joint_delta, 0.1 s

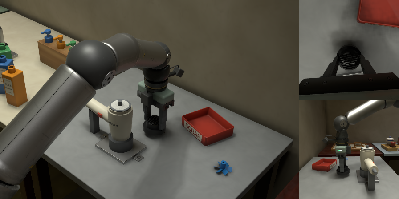R joints 11 49 29 74 -24 63 -155, 667 63 45, -1 0 -100, -8 -100 0, 54. Torso joints 429. Camera -128 -620 804, 63 56 -55, 67 -74 2

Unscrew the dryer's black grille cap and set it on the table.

R498509496506495484506490
